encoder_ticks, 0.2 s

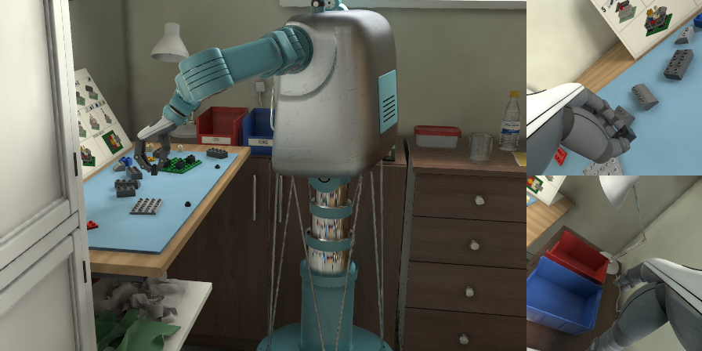R joints -9 59 65 131 81 -108 13, 300 -468 284, 0 0 -100, 100 0 0, 96, tips 15 -12 123, 21 106 124, 4 106 125. L joints 64 87 -84 142 30 -75 94, 361 367 87, -1 1 -100, -89 -46 0, 10, tips 16 -34 124, 22 -59 125, 4 -59 125. Torso joints 334. Base. Camera -590 1696 557, 41 -86 -29, -90 -43 0
1943,2721,2791,3535,2974,814,2191,96,15,-12,123,21,106,124,4,106,125,2774,3043,1093,3661,2389,1191,3120,10,16,-34,124,22,-59,125,4,-59,125,334,0,0,2048

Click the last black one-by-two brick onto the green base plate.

1944,2722,2793,3534,2976,813,2192,96,15,-12,123,21,106,124,4,106,125,2812,2907,1108,3617,2416,1160,3051,0,17,-50,119,21,-48,121,4,-53,123,333,0,0,2048
